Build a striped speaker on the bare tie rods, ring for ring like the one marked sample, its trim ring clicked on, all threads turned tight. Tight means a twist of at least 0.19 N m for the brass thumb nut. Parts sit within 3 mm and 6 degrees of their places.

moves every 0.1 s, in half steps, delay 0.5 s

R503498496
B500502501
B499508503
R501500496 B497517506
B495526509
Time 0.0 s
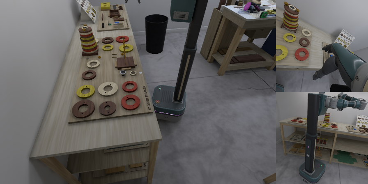C545 R489596618501600499403501525096t515488623i521606624m504606625r487607622l472604602e553567681

B494535511
B493542514
B492549516
B491555519
B490560520
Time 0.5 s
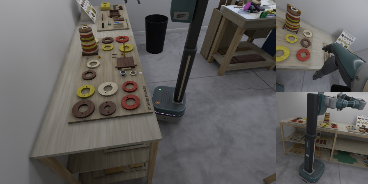C545 R488596613501600499403501524096t515488623i521606624m504606625r487607622l472604602e551567678

B489564522
B488567523
B488570523
B487571524
B487571524
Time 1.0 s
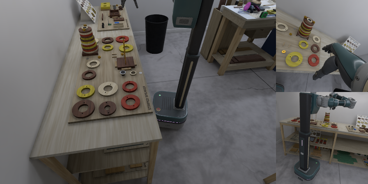C545 R484596582501600499402501518096t515488623i521606624m504606625r487607622l472604602e543567652

B488570524
B489569523
B489566522
B489562521
B490557519
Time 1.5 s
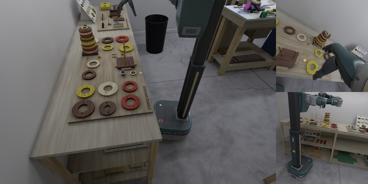C545 R480596535501600499400501510096t515488623i521606624m504606625r487607622l472604602e534567612

B491551518
B492544515
B493537513
B495529510
B497521507
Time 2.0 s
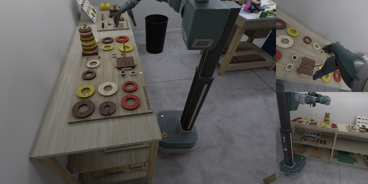C545 R481596491501600499400501502096t515488623i521606624m504606625r487607622l472604602e528567571

B498512504
hold
hold
B500500500
hold
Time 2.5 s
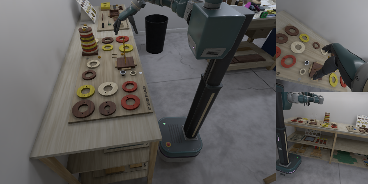C545 R483596465501600500400501497096t515488623i521606624m504606625r487607622l472604602e527567546

Ri501500500r500487501l500497502
Ri502500500m501500500r500460494l502476507
Rm502500500r502439468l506444494
Ri502500500m502500500r503448451l507439465
Rr502474452l505461454
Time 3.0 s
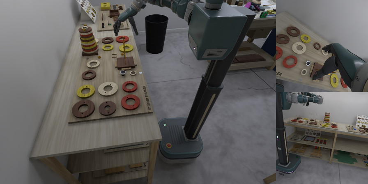C545 R483596464501600499400501496096t515488623i521606624m504606625r487607622l472604602e527567542

Rr501495473l502489464
Rl500500488
R503500496t500501500i500497501m500499500l500501494
R494518485500508500500t500506501i500490501m500493500r500500499
R482546469500518500500t500511501i500486501m500488500
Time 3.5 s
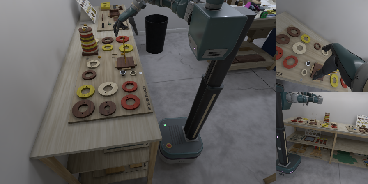C545 R483596463501600499400501496096t515488623i523605624m506606625r490541584l478541585e526567542

R469574451500528500500t500515501i500488500m500488500
R458592441500536502500t500513501i500490500m500488500
R457602437502540502500t500512500i500489500m500488500
R457602435502540502500t500512500i500490500m500488500e438550412
R459602435500540502500t500502500i500501500m500499500e447550407
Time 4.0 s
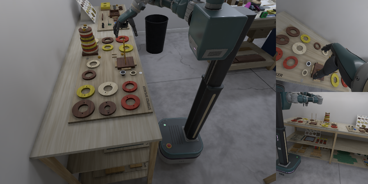C545 R482598461501600499400501500094t515491624i524598626m506602625r490540566l478539560e525568541

R457602435500540502500t501514499i499495499m500494499r500500498l501500499e455550406
R457602437500540502500t500501500i500497500m500497500r500500501l501500500
R457600437500540502500t500503500i500496500m500495500r500500501
R459602437500540502500r500500501
R460600442500538502500
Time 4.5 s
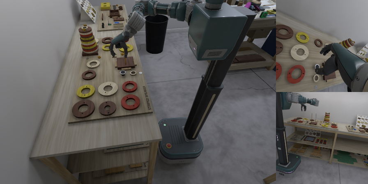C545 R471623446501600500406501533056t515511625i524581626m506583625r490540566l478539559e508578521

R470588455500528502500e499546421
R483572475500514502500e503530452
R495544491
R500518498
hold
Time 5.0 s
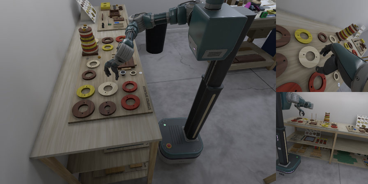C545 R459651430501600500424500565049t515515625i524579626m506579625r490540566l479539559e500594495

hold
hold
hold
R502498498
R505496497
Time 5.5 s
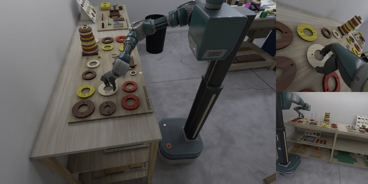C545 R456664425500600500430500572049t515515625i524579626m506579625r490540566l479539559e500601484

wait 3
R507518495
R509536493
R509542493
R505532497t500503500i500497500m500497500
R504530499t500508500i500491500m500492500
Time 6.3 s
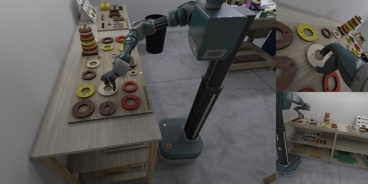C545 R456664425500600500430500571049t515515625i524579626m506579625r490540566l479539559e500601484

R502526498t500503500i500498500m500499500
R502516498t501516497i499492499m500493498r500500498l500500498
R502506498t500503500i500496500m500497500r500501500l500500501
Rt500504500i500495500m500496500r500500501l500500501
Rt500505499i500497499r500500501l500500501
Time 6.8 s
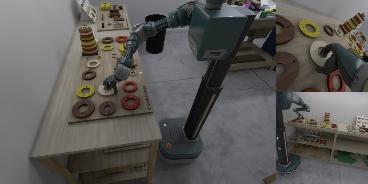C545 R457672424500600500430500572047t515516625i524578626m506578625r490540566l479539559e502605482

Rt502521494i499490497m500492497r500500498l500500498
Rt503534487i498484495m500486494r500500497l501500497
R502498498t504536486i498482495m500485494r500500497
R502472500i498481495m499484494r500500497l501501497
R504440503r500500497e488468512
R508412515500498500500t503532488i499482495m499485495r500500497l500500498e485454530
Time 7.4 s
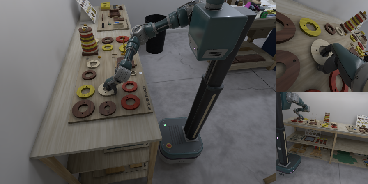C545 R457675424500600500430500571033t515523624i524571626m506572625r490540566l479539560e502607481

R513400532500494500500t503528490i499484496m500487496r500500497l500500498e489450549
R521398552502490500500t503525492i499486497m500488497l500500498e496450570
R527400567502488500500t503522493i499488497m499490497r500501497l500501498e500434583
R530402573502486498500t502519494i499489497m499491497l500501498e505412590
R529402575500486498500t502517496i499490498m499492497r500501498l500501498e514402587
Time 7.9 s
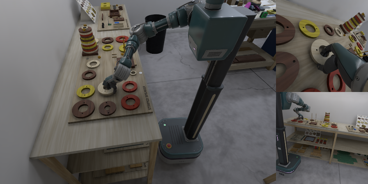C545 R457669424500600500430500571030t515526624i523571625m506571624r490540562l479540556e501604483

R530404573500486498500t502516496e525410589
R529404575502484500500r499501499l500501499
R533408580502484500500
R534416586502484498500t502519495r499501499e563436594
R537434594500484498500t502521494i499489497m500491497r500502499e580446601
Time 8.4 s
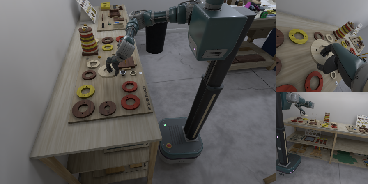C545 R462643438500600500424500565031t515526624i524571625m506571625r490541558l479541553e500588501

R539448603500484498500t502522494i499488497m500490497e598472605
R545468610500486498500e612500603
R544484612502486500500e627512600
R543496609502484500500e637522587
R541502603502486500500i499489497
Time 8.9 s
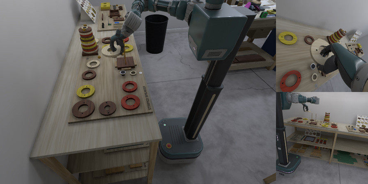C545 R470619459500600500415500553031t515525624i523571626m506571625r490542556l478542551e511569526

R533514580500490500500
R521524552500494500500
R509526522
R503518505
R502508498
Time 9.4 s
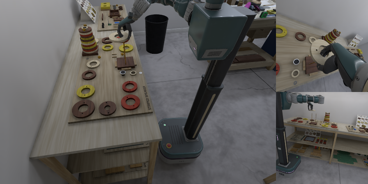C545 R481612488500600500409500541031t515525624i523571625m507571625r490543556l478542551e541568552

hold
hold
hold
R503506494500502502500
R505514493501506504500
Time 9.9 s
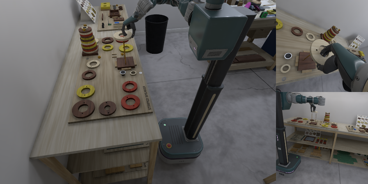C545 R485617501500600500407500536031t515525624i523571625m507571625r490543556l478542551e558572558

R505516493
R505514497
hold
hold
Rt504521494
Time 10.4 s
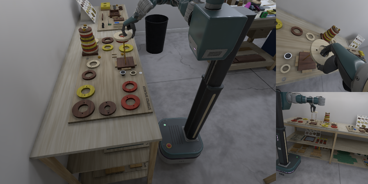C545 R485618501500600500407500537031t515525624i523571625m507571625r490543556l478542551e558572558

hold
R503500496
R503504496
R502510498
R502510498
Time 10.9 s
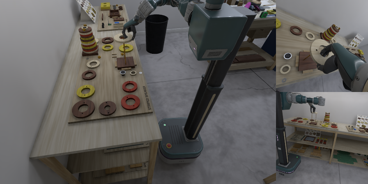C545 R486621501499600501408498538031t515525624i524571625m507571625r490543556l478542551e558573558

R502506498
R503502496
hold
hold
R502500500
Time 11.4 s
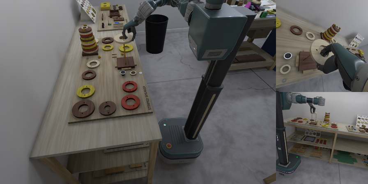C545 R486622501499600501408498538031t516525624i524571625m507571625r490543556l478542551e558573558

hold
R504500501
R504500499
R505500497
R505502497
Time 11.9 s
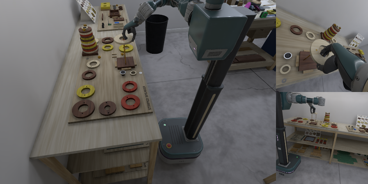C545 R486623501498600501408498538031t516525624i524571625m507571625r490543556l478542551e558573558

R503504496
R502504498
hold
hold
hold
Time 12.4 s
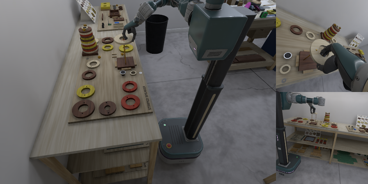C545 R486623501498600501408498538031t516525624i524571625m507571625r490543556l478542551e558573558

R502496498
R502492498
R502492498
R500496498
hold
R501498496
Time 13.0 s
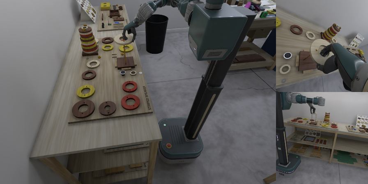C545 R486624501498600501408498538031t516525624i524570625m507571625r490543556l478542551e558573558

R500498498
R502498500
R506500501
hold
R505500495
